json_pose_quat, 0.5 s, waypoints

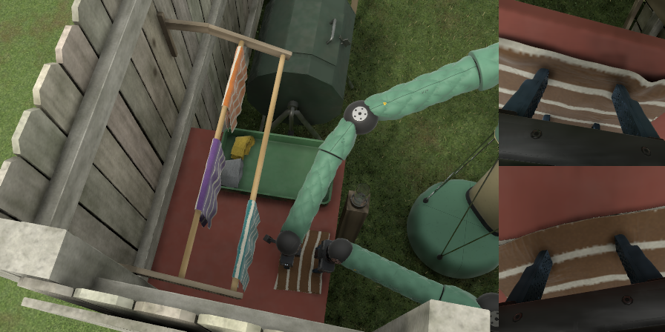R 998 -93 14, 0 0 -100, -59 -81 0, 75. L 906 -34 17, 28 -20 -94, 58 81 0, 76. Base. Camera 1178 288 1820, -10 -40 -91, -91 41 -8
{"right": {"position": [0.998, -0.093, 0.014], "rotation": [0.000, 0.951, -0.309, 0.000], "gripper": 0.075}, "left": {"position": [0.906, -0.034, 0.017], "rotation": [0.166, 0.302, 0.937, -0.055], "gripper": 0.076}, "base": [0.000, 0.000, 0.000]}

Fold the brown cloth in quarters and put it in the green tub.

{"right": {"position": [1.001, -0.089, 0.011], "rotation": [0.000, 0.951, -0.310, -0.001], "gripper": 0.058}, "left": {"position": [0.910, -0.028, 0.014], "rotation": [0.162, 0.303, 0.938, -0.053], "gripper": 0.058}}
